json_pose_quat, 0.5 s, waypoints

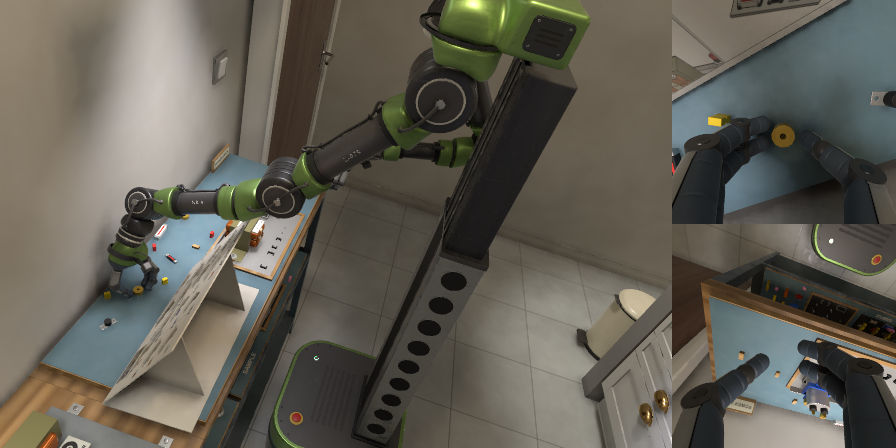R 289 -261 143, 34 0 -94, -38 91 -14, 29, tips 0 -24 145, 12 22 146, -12 22 147. L 625 309 40, -16 0 -99, 50 86 -8, 29, tips 0 23 145, 12 -23 147, -12 -23 147. Base. Camera 135 1051 1021, 6 -78 -62, -95 -23 21
{"right": {"position": [0.289, -0.261, 0.143], "rotation": [0.169, -0.203, 0.964, -0.038], "gripper": 0.029, "thumb": [0.000, -0.024, 0.145], "index": [0.012, 0.022, 0.146], "middle": [-0.012, 0.022, 0.147]}, "left": {"position": [0.625, 0.309, 0.040], "rotation": [0.077, -0.260, -0.962, 0.023], "gripper": 0.029, "thumb": [0.000, 0.023, 0.145], "index": [0.012, -0.023, 0.147], "middle": [-0.012, -0.023, 0.147]}, "base": [0.000, 0.000, 0.000]}

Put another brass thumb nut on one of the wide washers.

{"right": {"index": [0.012, 0.023, 0.147], "middle": [-0.012, 0.023, 0.147]}, "left": {"position": [0.625, 0.309, 0.039], "gripper": 0.016, "thumb": [0.000, 0.017, 0.145], "index": [0.012, -0.015, 0.147], "middle": [-0.012, -0.014, 0.147]}}
